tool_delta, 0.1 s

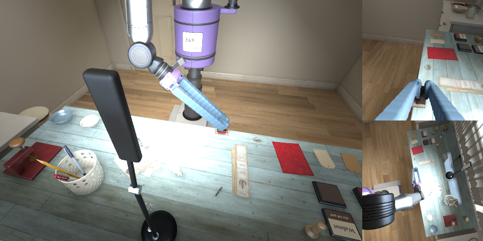R 167 495 525, 74 65 -16, -21 0 -98, 7. Camera 556, -1 68 74, 100 1 0

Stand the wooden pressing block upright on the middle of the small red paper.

R493500506500500500493
